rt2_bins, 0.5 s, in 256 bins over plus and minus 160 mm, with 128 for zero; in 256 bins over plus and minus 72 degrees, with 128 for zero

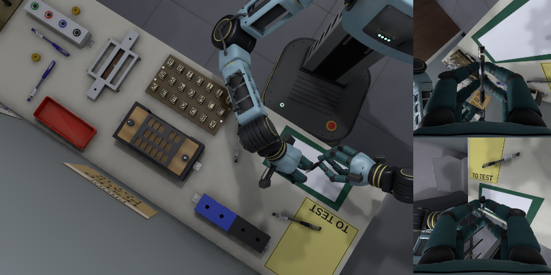R 480 -84 194, 11 67 -74, -2 -74 -67, 3, tips 18 -9 130, 19 10 131, -19 4 130, -19 -5 130. L 408 -16 126, -2 -74 -67, 72 45 -53, 3, tips 19 9 131, 19 -11 131, -19 -10 130, -19 10 130. Base. Camera 594 -286 1186, -10 -5 -99, -40 91 -1

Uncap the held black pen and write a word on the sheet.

0 128 106 127 128 128 128 255 128 125 131 128 131 133 128 131 133 128 125 133 132 134 120 133 153 157 255 128 124 125 128 134 121 128 133 122 128 122 122 128 128 128
